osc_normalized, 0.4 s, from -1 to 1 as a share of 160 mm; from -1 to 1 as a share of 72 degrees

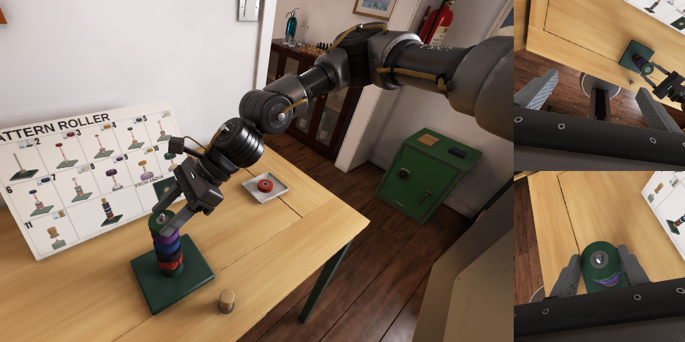R 519 -67 192, 26 70 -67, 94 -34 0, 51. L 571 158 513, 0 0 -100, 0 -100 0, 110. Camera 205 89 582, 45 -64 -62, -76 -64 11

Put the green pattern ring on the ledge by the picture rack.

[-0.001, -0.001, 0.137, 0.000, 0.002, 0.001, 0.24, 0.000, 0.000, 0.000, 0.000, 0.000, 0.000, -1.00]
